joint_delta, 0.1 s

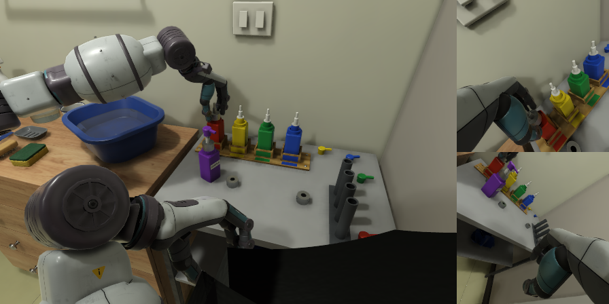R joints 16 -5 -52 138 -67 -115 19, 377 -19 911, 0 -39 -92, 95 -29 12, 50, tips 22 23 154, 30 93 155, 6 93 154. L joints 77 45 -53 94 47 -69 32, 834 242 936, 0 -1 -100, -99 15 0, 40, tips 22 -28 153, 30 -89 155, 6 -88 154. Torso joints 478. Base. Camera 163 -145 1306, 74 37 -57, 44 -90 -2

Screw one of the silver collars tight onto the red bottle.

R500500500500500500500501t500500500i500499500m500500500 L500500500502500498502498t500500500i500501500m500500500 B500500500
